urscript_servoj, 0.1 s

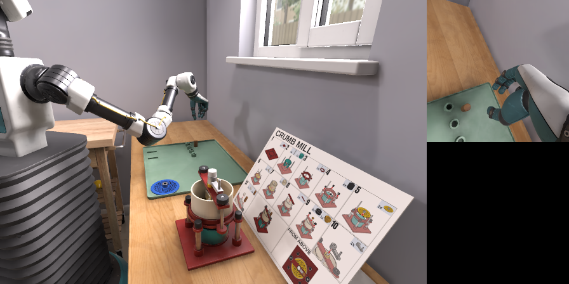R joints 37 40 94 28 -91 18, 549 -489 180, 1 0 -100, 94 -34 1, 34, tips 15 22 124, 24 71 125, 6 71 125, -9 40 67, -21 39 60. Torso joints 308. Base. Camera -594 -824 490, 91 20 -36, 21 -98 1
servoj([0.6474, 0.7053, 1.6383, 0.4906, -1.5902, 0.3184])
rq_move(165)
set_thumb([0.015, 0.022, 0.124])
set_index([0.024, 0.071, 0.125])
set_middle([0.006, 0.071, 0.125])
set_ring([-0.009, 0.040, 0.067])
set_little([-0.021, 0.039, 0.060])
set_torso([0.308])
set_base([0.000, 0.000, 0.0000])

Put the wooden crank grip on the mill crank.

servoj([0.5412, 0.6727, 1.6185, 0.4598, -1.4690, 0.3234])
set_little([-0.021, 0.038, 0.060])
set_base([0.000, 0.000, 0.0004])
